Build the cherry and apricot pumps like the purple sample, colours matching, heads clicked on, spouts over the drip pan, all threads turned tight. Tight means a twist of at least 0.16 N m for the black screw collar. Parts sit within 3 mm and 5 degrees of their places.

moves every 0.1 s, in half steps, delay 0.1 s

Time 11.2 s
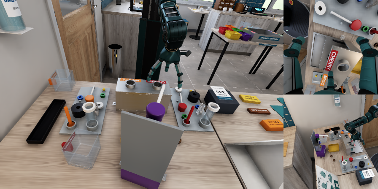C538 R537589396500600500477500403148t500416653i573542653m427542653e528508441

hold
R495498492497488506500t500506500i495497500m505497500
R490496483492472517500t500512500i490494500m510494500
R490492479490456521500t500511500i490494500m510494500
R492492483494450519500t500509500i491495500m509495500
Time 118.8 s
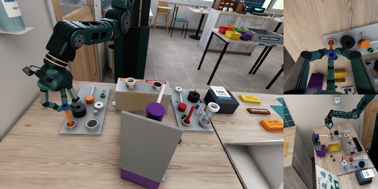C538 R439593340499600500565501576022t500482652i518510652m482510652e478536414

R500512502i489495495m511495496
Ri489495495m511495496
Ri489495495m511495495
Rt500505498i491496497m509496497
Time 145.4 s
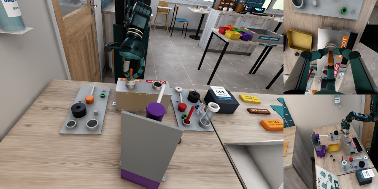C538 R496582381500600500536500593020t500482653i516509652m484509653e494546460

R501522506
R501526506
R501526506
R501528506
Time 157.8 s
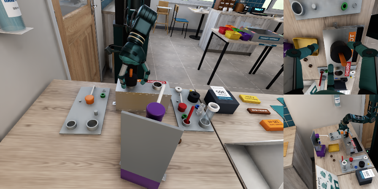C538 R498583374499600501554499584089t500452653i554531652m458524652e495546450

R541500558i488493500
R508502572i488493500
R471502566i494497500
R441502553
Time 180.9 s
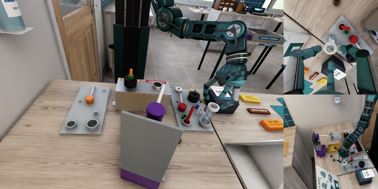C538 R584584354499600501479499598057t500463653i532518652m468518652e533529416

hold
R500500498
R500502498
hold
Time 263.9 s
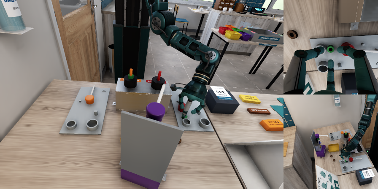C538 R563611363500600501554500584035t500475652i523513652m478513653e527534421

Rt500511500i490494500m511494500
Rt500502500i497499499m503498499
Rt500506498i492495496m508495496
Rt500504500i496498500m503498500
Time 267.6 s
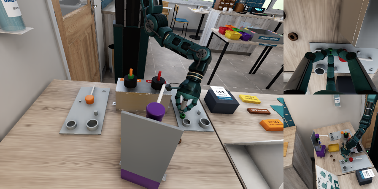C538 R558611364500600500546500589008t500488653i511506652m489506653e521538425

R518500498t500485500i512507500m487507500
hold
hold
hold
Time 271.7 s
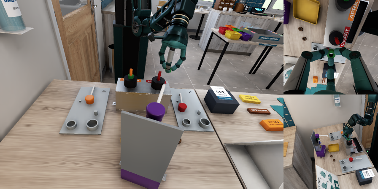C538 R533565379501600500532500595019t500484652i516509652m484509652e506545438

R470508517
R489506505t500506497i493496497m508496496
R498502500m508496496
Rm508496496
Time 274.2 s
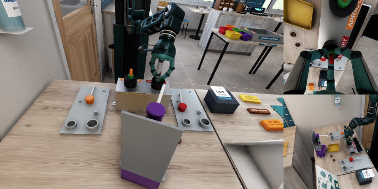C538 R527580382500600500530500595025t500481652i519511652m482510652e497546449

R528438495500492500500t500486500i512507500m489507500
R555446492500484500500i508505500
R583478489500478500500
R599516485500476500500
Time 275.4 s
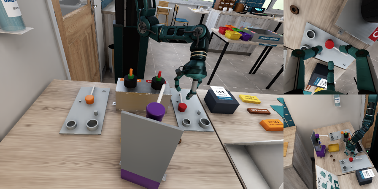C538 R562597377499600501503499600054t500465652i531518652m470518652e513543437

R500540500
R500514500
hold
hold
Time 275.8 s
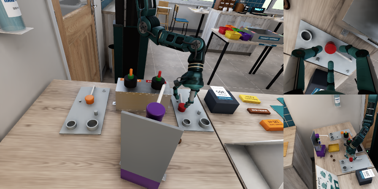C538 R562607376500600500503500600054t500465652i531518652m470518652e513543437

R500516500500498500500
R500532500
R500542500
R500540498
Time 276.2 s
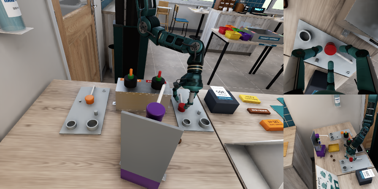C538 R562610377500600500502500600054t500465652i531518652m470518652e513543436

R498528500
hold
hold
hold
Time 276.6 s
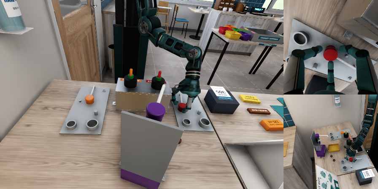C538 R562616376500600500502500600054t500465652i531518652m470518652e514543436

Rt500503500i498499500m502499500
Rt500505500i496498500m504498500
Rt500505500m504498500
Rt500505500i497498500m504498500
Rt500505500i497498500m504498500
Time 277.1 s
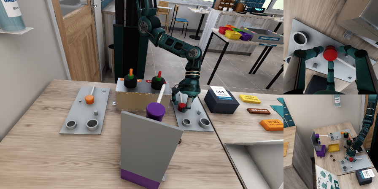C538 R562615376500600500502500600046t500469652i528516652m473516652e514543436

Rt500505500i497498500m504498500
Rt500505500i497498500m504498500
Rt500499500i497498501m501500500
Rt500499500i497498501
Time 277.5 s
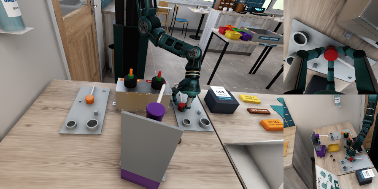C538 R562615377500600500502500600038t500474653i524514652m476514653e514543436

Rt500507498i495497498m508496497
Rt500517494i484491492m519489491
Rt500521491i478487487m525486487
R500496500
R500474500
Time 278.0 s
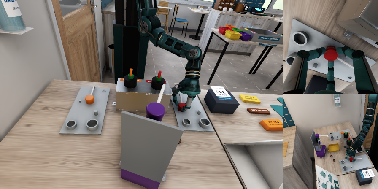C538 R562615377500600500502500600035t500476652i522513652m477513652e514543436

R500446498500498500500i479488489m523487488
R494416501500494500500
R488396501500492500500
R476390503500490500500t500521490i476487486m526485485
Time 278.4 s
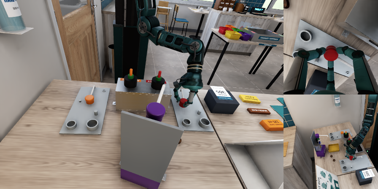C538 R562603377500600500499500600034t500476652i522513652m477513652e511544438

R466392504502488500500t500523488i473485484m529484483
R454396505502488500500t500525487i471483482m532482480
R443402508500490500500m532483480
R429410510500492502500m532483480
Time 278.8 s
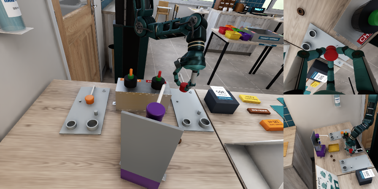C538 R556583377501600500492500600034t500476652i522513652m477513652e508544439

R419420511500494502500m532483480
R411434512
R409450512m532483480
R423478511t500525487m532483480
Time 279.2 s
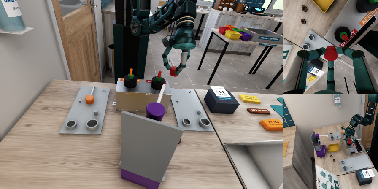C538 R539566380500600499488501599034t500476652i522513652m477513652e503545441

R445500508i471484482m532483480
R470506505i471484482m532483480
Rt500523489i473486485m529485483
Rt500518492i479489489m524489488
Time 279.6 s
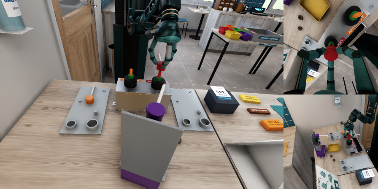C538 R527564382500600500488500599034t500476652i522513652m477513652e499546445

Ri479489489m524489488
Ri479489489m524489488
Ri479489489m524489488
R500504500i479489489m524489488
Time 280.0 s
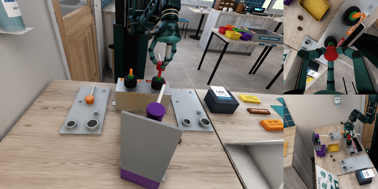C538 R527564382500600500488500599034t500476652i522513652m477513652e499546445

R500510498i479489489m524489488
R498514498i479489490m524489488
R498516498i479489490m524489488
R500518500i479489490m524489488
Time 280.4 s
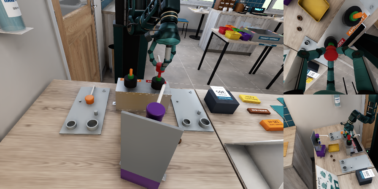C538 R527566381500600500488500599034t500476652i522513652m477513652e498546446

R500520502i478489489m524489488
R500520502t500519491i477488488m526489487
R500524500t500522489i474487485m529487484
R500524500t500524487i471485483m532485481
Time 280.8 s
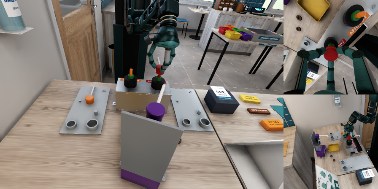C538 R527568381500600499488501599034t500476652i522513652m477513652e497546447

R498526500t500525487i471483482
R498530500m531482481
R500534500
R500532500
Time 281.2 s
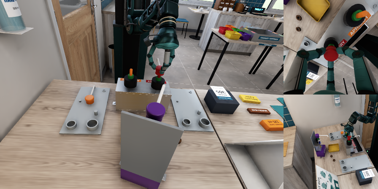C538 R527570381501600498488502599034t500476652i522513651m477513651e497546448

hold
R498520502
R500506500
R500500500
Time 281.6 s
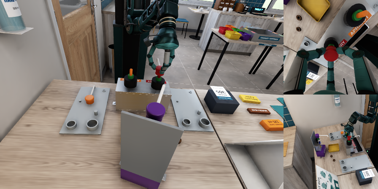C538 R527570381501600499488502599034t500476652i522513651m478513651e497546448

hold
R498500502
hold
Rt500523489i474485485m528484483
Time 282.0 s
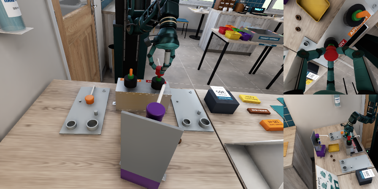C538 R527570381500600500488500599034t500476652i522513651m478513652e497546448

Rt500518492i480488489m522487488
hold
R500502500t500511496i487493495m514492494
Rt500502499i497499499m503498499
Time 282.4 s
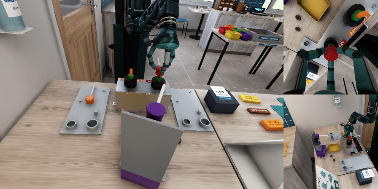C538 R527570381500600500488500599034t500476652i522513651m477513652e497546448

R500504500t500499500i501500500m499500500
R500504500t500499500
Rt500499500i501501500m499501500
R500502500t500498500i502501500m498501500
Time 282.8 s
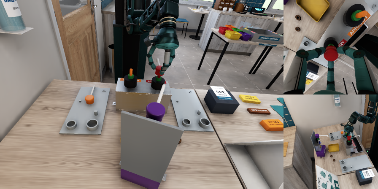C538 R527570381500600500488500599038t500474652i524514651m476514652e497546448

R500492500t500491500i507504500m494504500
R500468500498506498500t500491500i508504500m493504500
R493450495491524495500i505503501m496502500
R478456486481556488500t500498500i501501501
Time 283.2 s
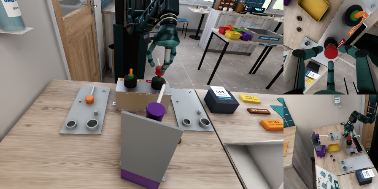C538 R527566381501600498492502600053t500466652i531518652m470517652e498546447

R466472480474584481500
R455488477473596477500
R451496477473598473500
R451504477475596471500
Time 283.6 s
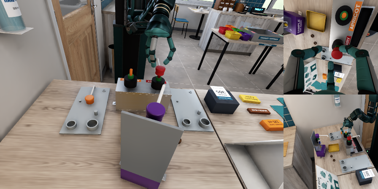C538 R518560376509596475557516581054t500465652i531518653m469518652e496546450

R451508479476596466500
R452512481476594462500
R452514483473592459500
R452514485473590455500
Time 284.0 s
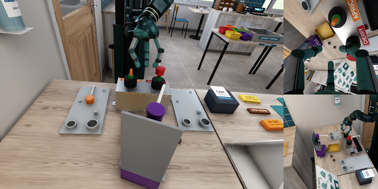C538 R509562372509589455594507532054t500465652i531518653m469518652e494546453

R450516487474588451500
R451518489474586447500
R451518491474584445500
R451520493475582440500
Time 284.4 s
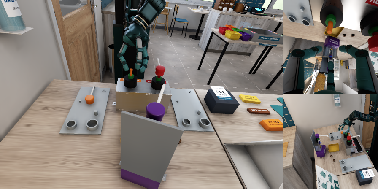C538 R499565369504576435592472473054t500465652i531518653m469518652e493546457

R451522493477580438500
R449522496481578436500
R449522498485578433500
R450524500488578431500
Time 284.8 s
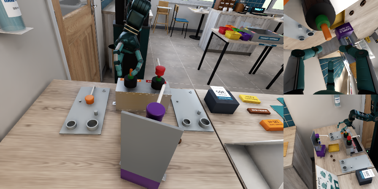C538 R488569368495565424544433440054t500465652i531518653m469518652e494546461

R450524500494578430500
R450524501498578430500
R452524503502576431500
R452526503507578433500
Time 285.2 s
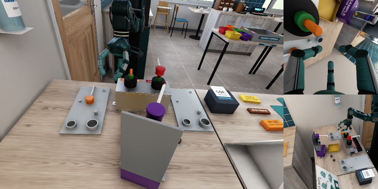C538 R478575368484567427471427439054t500465652i531518653m469518652e497546460

R452528505509580435500
R453530507509582437500
R453530509512584440500
R455530511512586442500
